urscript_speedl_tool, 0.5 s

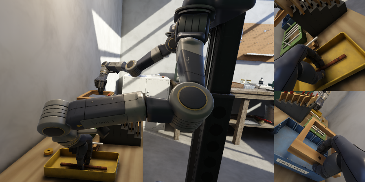R -241 249 1057, -2 98 -21, -8 -21 -97, 25, tips 15 26 124, 23 66 125, 7 66 125, -10 43 56, -22 42 51. L -155 350 430, 0 100 0, -4 0 -100, 12, tips 14 -34 124, 23 -60 126, 6 -61 126, -10 -43 56, -22 -42 51. Base. Camera 369, 1 21 98, 100 -7 0

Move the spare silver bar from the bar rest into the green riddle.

speedl(in_tool([0.000, 0.000, 0.000, 0.00, 0.00, 0.00]), a=5) # right
rq_move(229) # right
set_thumb([0.000, 0.000, 0.000]) # right
set_index([0.000, 0.000, 0.000]) # right
set_middle([0.000, 0.000, 0.000]) # right
set_ring([0.000, 0.000, 0.000]) # right
set_little([0.000, 0.000, 0.000]) # right
speedl(in_tool([0.000, 0.001, -0.036, 0.00, 0.00, 0.00]), a=5) # left
rq_move(219) # left
set_thumb([0.000, 0.000, 0.000]) # left
set_index([0.000, 0.000, 0.000]) # left
set_middle([0.000, 0.000, 0.000]) # left
set_ring([0.000, 0.000, 0.000]) # left
set_little([0.000, 0.000, 0.000]) # left
set_base([0.000, 0.000, 0.000])
